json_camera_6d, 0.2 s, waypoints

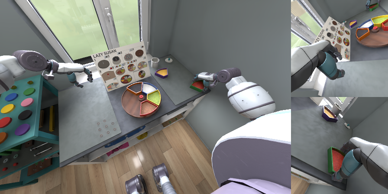R 460 -99 826, 14 49 86, -44 -75 50, 94, tips 21 1 154, 30 116 155, 5 116 155. L -396 -97 635, 0 55 84, -59 67 -44, 42, tips 22 -27 153, 34 -89 155, 9 -90 155. Base. Head -22 56. Camera 673, 0 -55 -83
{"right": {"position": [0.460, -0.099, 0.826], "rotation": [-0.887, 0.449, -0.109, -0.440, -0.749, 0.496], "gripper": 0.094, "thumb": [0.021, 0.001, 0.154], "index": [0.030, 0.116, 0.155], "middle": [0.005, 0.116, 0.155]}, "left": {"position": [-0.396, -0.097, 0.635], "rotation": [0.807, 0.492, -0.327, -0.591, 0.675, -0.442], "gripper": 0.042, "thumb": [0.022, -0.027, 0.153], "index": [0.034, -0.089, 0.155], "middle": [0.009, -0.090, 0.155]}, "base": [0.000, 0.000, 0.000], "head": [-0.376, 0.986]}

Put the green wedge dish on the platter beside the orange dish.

{"right": {"position": [0.455, -0.107, 0.812], "rotation": [-0.865, 0.485, -0.133, -0.483, -0.730, 0.484], "gripper": 0.079, "thumb": [0.022, 0.023, 0.154], "index": [0.029, 0.102, 0.156], "middle": [0.006, 0.108, 0.155]}, "left": {"position": [-0.396, -0.097, 0.635], "rotation": [0.807, 0.492, -0.327, -0.591, 0.675, -0.442], "gripper": 0.043, "thumb": [0.022, -0.027, 0.153], "index": [0.034, -0.089, 0.155], "middle": [0.009, -0.089, 0.155]}, "base": [0.000, 0.000, 0.000], "head": [-0.373, 0.986]}
